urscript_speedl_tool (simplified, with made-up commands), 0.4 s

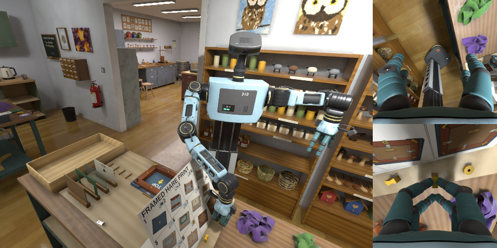R 189 732 535, 0 100 -1, 69 0 72, 1, tips 18 -8 130, 19 9 131, -19 6 130, -19 -4 130. L 629 413 681, 0 100 0, -82 0 -58, 112, tips 19 66 131, 19 -66 131, -19 -66 131, -19 66 131. Base. Camera 787, 2 42 91, 100 -4 0

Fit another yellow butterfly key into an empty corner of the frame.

right: speedl(in_tool([0.084, 0.197, -0.068, 0.01, 0.00, 0.27]), a=5)
right: rq_move(255)
right: set_thumb([0.000, 0.000, 0.000])
right: set_index([0.000, 0.000, 0.000])
right: set_middle([0.000, 0.000, 0.000])
right: set_ring([0.000, 0.000, 0.000])
left: speedl(in_tool([0.000, 0.000, 0.000, 0.00, 0.00, 0.00]), a=5)
left: rq_move(0)
left: set_thumb([0.000, 0.000, 0.000])
left: set_index([0.000, 0.000, 0.000])
left: set_middle([0.000, 0.000, 0.000])
left: set_ring([0.000, 0.000, 0.000])
set_base([0.000, 0.000, 0.000])
